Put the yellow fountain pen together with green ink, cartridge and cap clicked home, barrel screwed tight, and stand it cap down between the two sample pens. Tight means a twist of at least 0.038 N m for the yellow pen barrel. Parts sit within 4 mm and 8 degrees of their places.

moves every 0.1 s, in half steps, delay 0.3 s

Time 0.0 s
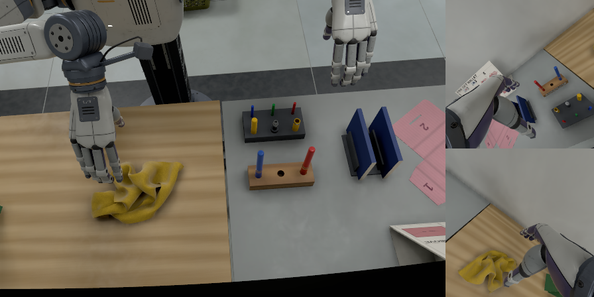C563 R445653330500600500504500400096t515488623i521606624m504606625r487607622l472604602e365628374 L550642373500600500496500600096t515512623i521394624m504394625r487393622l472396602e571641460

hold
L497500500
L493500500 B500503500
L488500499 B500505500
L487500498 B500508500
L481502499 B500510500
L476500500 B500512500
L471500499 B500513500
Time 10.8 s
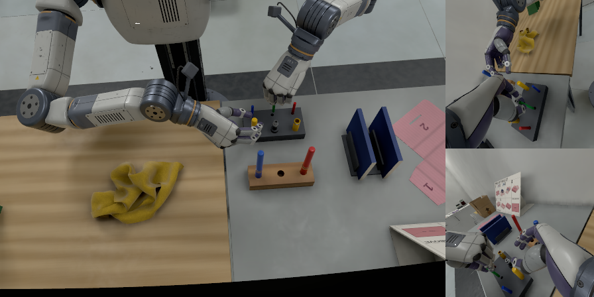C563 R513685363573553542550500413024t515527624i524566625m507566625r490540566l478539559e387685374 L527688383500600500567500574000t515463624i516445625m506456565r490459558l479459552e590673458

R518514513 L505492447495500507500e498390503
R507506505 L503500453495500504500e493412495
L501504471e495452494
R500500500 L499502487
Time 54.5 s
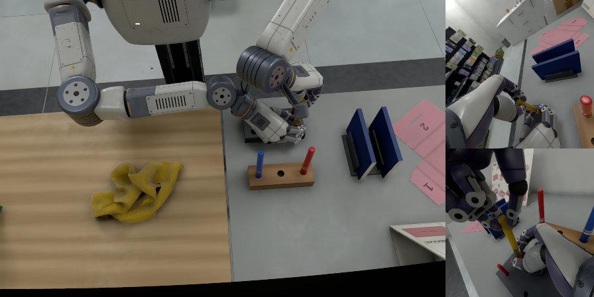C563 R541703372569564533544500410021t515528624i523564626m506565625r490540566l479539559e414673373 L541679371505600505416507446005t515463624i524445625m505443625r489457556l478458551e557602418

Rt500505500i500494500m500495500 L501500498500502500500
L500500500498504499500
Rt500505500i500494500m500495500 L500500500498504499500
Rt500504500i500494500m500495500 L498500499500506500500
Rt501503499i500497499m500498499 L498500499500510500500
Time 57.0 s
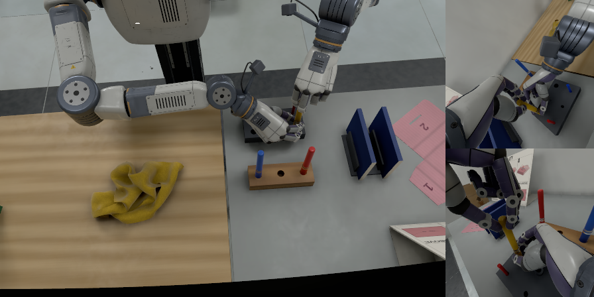C563 R541703372569564533544500410009t515534624i524557625m506559625r490542556l478542551e414673373 L541679372498600493559507581005t515463624i524445625m505442625r489457556l478458551e591669458

L502500497500586500500
L501500496500592500500
L502500494500606500500
L499502494500612500500
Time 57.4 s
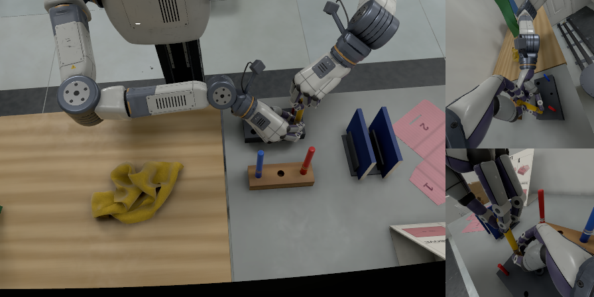C563 R541703372569564533544500410009t515534624i524557626m506559625r490542556l478542551e414673373 L542679373495600496595506531005t515463624i524444625m505442625r489457556l478458551e590640454

L496502495500602500500
L498500496500578500500
L500500500502542501500
L502500501t500486495m500508496
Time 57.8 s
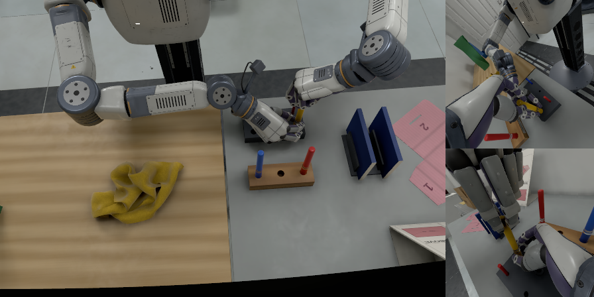C563 R541703372569565533544500410009t515534624i524557626m506559625r490542556l478542551e414673373 L542679372494600500593506463005t515463624i524444625m505442625r489457556l478458551e582625435

hold
hold
Rt501513496i498493498m500494498r500501500 L500500500498496499500
Rt500505498i499497499m500498499 L500500500498490499500
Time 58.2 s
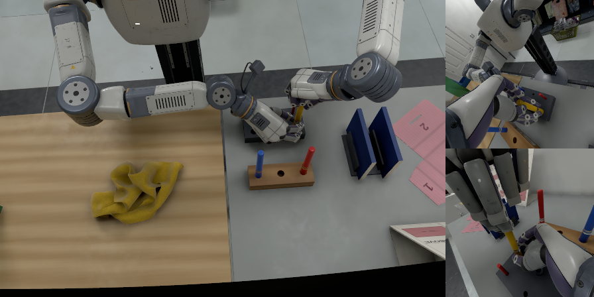C563 R541703372569564533544500410009t515534624i524557626m506559625r490542556l478542551e414673373 L542679372493600502580507440005t515463624i524445625m506442625r489457556l478458551e579623430

Rt500499500i500501500m500501500r500499500 L500500503500474500500
Rt500497500i500503500m500503500r500499500 L502500504500452500500
Rt500496500i500505500m500505500 L502500504497418500500
Rt500496500 L501500506497394500500e545558610
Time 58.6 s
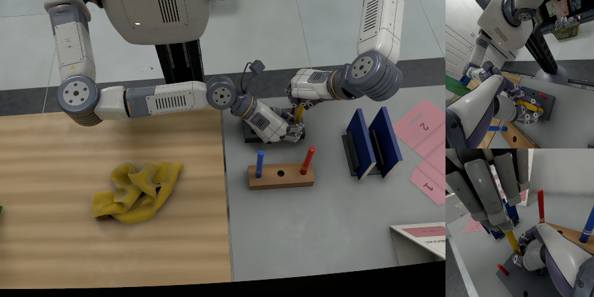C563 R541703372569564533544500410010t515533624i524558626m506560625r490543556l478542551e414673373 L542679372494600502583506444005t514463624i524445625m506442625r489457556l478458551e580624432

Rt500498500i500503500m500502500l500500501 L498498506497388500500
Ri500503500r500500503l500498504 L497498505499396502500
Rr500499503l500499503 L496500502499404502500
Rr500499507l501498505 L493502500499408502500e514690525
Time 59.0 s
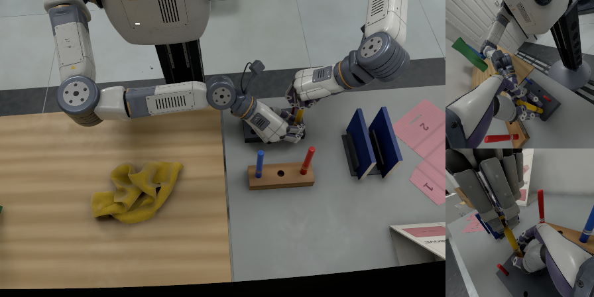C563 R541703372569564533544500410020t515529624i524563626m506564625r490542556l478542551e414673373 L542680372495600497600505497005t514463624i524445625m506442625r489457556l478458551e588634450

Rl501500503 L492500497497410500500
Rl500500503 L497498498500402500500
Rr500500502l500500502 L498498499500392500500
Rr500500502 L497498500500388500500
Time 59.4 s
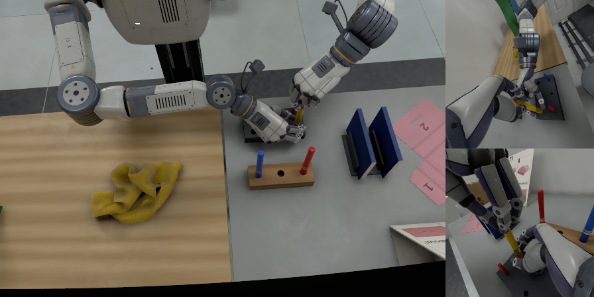C563 R541703372569564533544500410021t515529624i524565626m506565625r490541562l478540556e414673373 L541680373497600494582506558005t514463624i524445625m506442625r489457556l478458551e591666458

L498498499498392499500
Rl501500501 L498498496498396499500
L498500496500400500500
Rl501499501 L497500498500398500500e470274469
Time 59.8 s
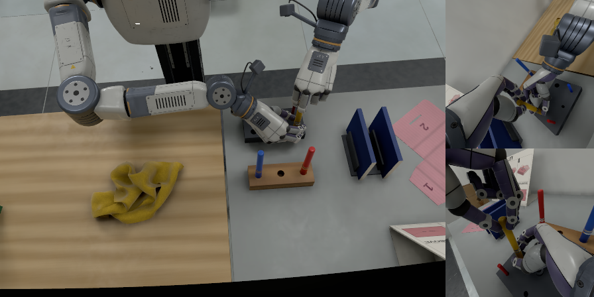C563 R541703372569564533544500410021t515529624i524565626m506565625r490541565l478540558e414673373 L541680372501600493524507597005t514463624i524445625m506442625r489457556l478458551e591667458

L497498498500396500500t502486496
L496498495499388502500
L500500493499382502500
L500500493498378499500
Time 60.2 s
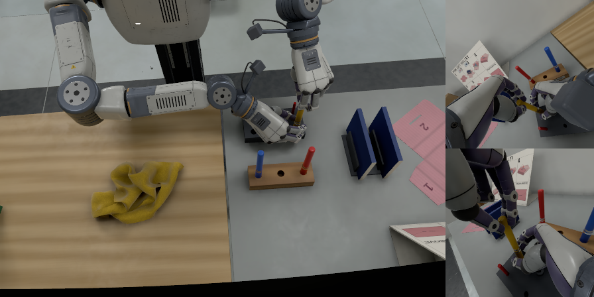C563 R541703372569564533544500410021t515529624i524565626m506565625r490541566l479539559e414673373 L541680372506600496457507590005t514463624i524445625m506442625r489457556l478458551e586628453

L501500496498376499500e405428389
L501498496500372500500
L502498497499378502500
L504500498500392500500
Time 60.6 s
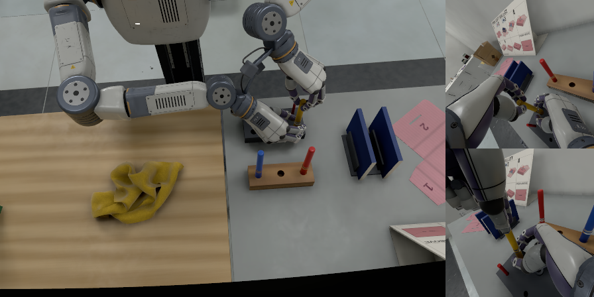C563 R541703372569564533544500410021t515529624i524565626m506565625r490541566l479539560e414673373 L541680371508600500406507532005t515464624i524445625m506442625r489457556l478458551e567603432

L504500498500416500500
L503500500502454501500
Le502508494
L502500501500498500500
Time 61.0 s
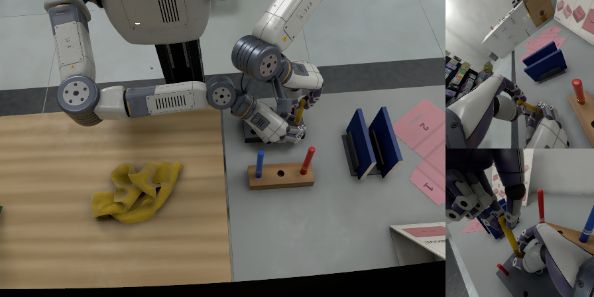C563 R541703372569564533544500410021t515529624i524565626m506565625r490541566l479539560e414673373 L541680371505600505410507457005t515464624i524445625m506442625r489457556l478458551e556601419

hold
hold
Rt500503500i500495499m500497500 L500500500500502500500
Rt500504500i500493499m500495500
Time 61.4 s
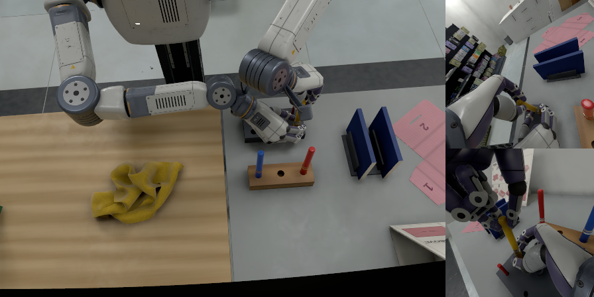C563 R541703372569564533544500410021t515529624i524565626m506565625r490541566l479539560e414673373 L541679371504600506417507445005t515464624i524445625m506442625r489457556l478458551e557602418

Rt500504500m500495500 L499498502500504500500
Rt500504500i499496500m500495500 L499500502500506500500
Rt500499500i499500500m500499500 L498500499500510500500
Rt501506498i499498499m500497498l500500499 L498500499502518501500
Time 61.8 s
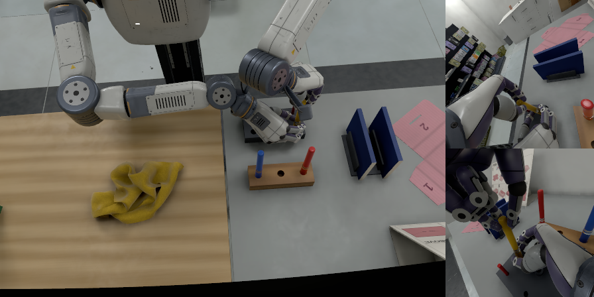C563 R541703372569564533544500410014t515532624i524560625m506561625r490541566l479539560e414673373 L541679371505600506416507446005t515464624i524445625m506442625r489457556l478458551e557602419

Rt501513496i499495498m499495497r500500497l500500498 L497498500502536501500
Rt502517494i499492497m499493496l501500497 L498498503500560500500
Rt501515495r500500497 L498500503499588502500
Rt501515495m500493498r500500497l501501497 L498500503499608502500e559520569
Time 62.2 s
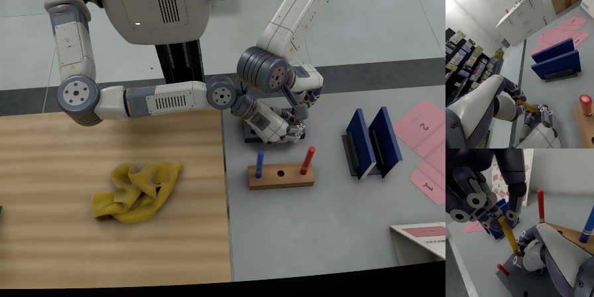C563 R541703371569564533544500410011t515533624i523559625m506559625r490541566l479539559e414673373 L541680371505600506411507454005t515464624i524445625m506442625r489457556l478458551e557601420

Rm500493498 L499500504500620500500
Rr500500497l500500498 L499500504498622499500
Rr500501497l500500498 L499500504498622499500
L498500506500622500500e606644614
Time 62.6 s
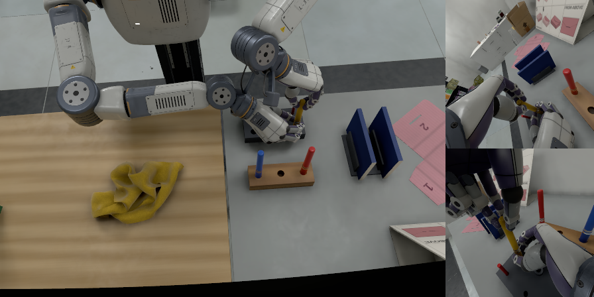C563 R540703372569564533544500410009t515534624i524558625m506559625r490540561l479540555e414673373 L541679371506600502401506514005t515464624i524445625m506442625r489457556l478458551e568604432

Rt500515495r500501497l500501498 L501500506500614500500
L504502505499606502500
L503502502497602500500
Rr500501499l500501499 L500502500498602499500
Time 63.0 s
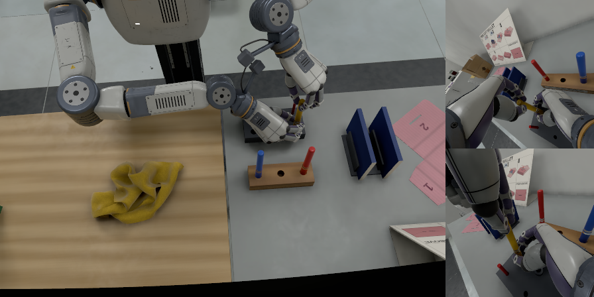C563 R540703372569564533544500410009t515534624i524558625m506559625r490541558l479540553e414673373 L540679372506600497443506582005t515464624i524445625m506442625r489457556l478458551e587629453

L502502501498604499500e492652501
L502502501501610498500
L506500502500612500500
L504498501497600500500
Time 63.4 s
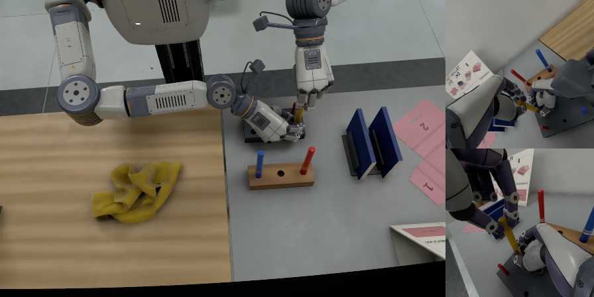C563 R541703372569565533544500410009t515534624i524558625m506559625r490542556l478541551e413673373 L541680372502600493507506600005t515464624i524445625m506442625r489457556l478458551e591667458

L503500500497588500500
L503500500500582500500
L504500501501578498500e498330499
L506498499500574500500
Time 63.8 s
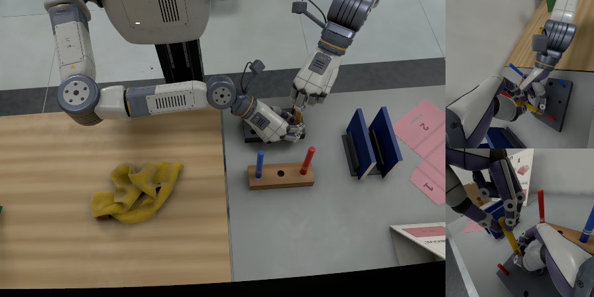C563 R541703372569564533544500410009t515534624i524558625m506559625r490542556l478541551e413673373 L541680373497600493570507571005t515464624i524445625m506442625r489457556l478458551e591667458

L502500497499576502500
L502500494499588502500
L501502496500606500500
L498500496500610500500
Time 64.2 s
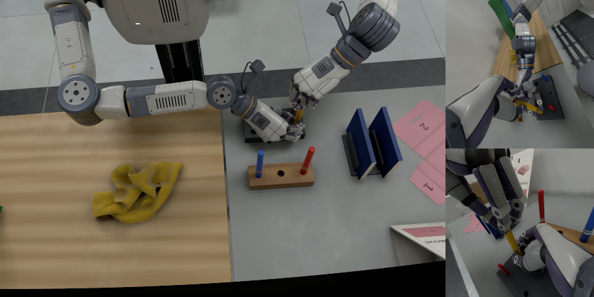C563 R541703372569564533544500410009t514534624i524558625m506559625r490542556l478541551e414673373 L542680373495600496596506526005t515464624i524445625m506442625r489457556l478458551e589637454

L498500496500600500500
L500500497499570502500
L501500498500536500500
L502500501
